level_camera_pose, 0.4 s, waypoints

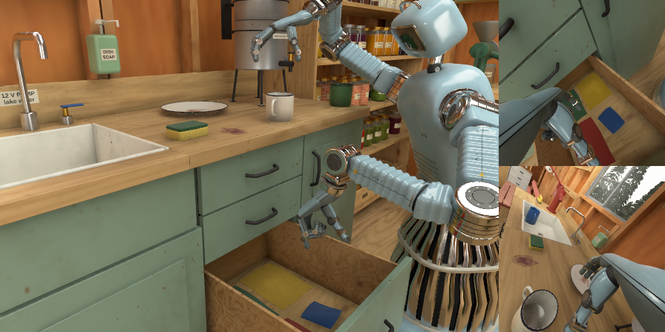R 88 40 1186, 0 100 0, -100 0 -3, 108, tips 16 23 126, 25 155 127, 7 155 127, -11 156 122, -28 156 103. L 201 500 846, 37 85 -36, 62 -52 -59, 73, tips 16 -23 127, 16 -155 127, 7 -69 82, -9 -63 72, -20 -61 63. Camera 1113, 0 32 95, 100 0 0
R522510547500600500400500497108t500500500i500500500m500500500r500500500l500500500 L550625461537585464562448441073t500500500i500500500m500500500r500500500l500500500

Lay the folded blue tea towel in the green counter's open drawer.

L550611459536587466563451440073t500502500l501500500
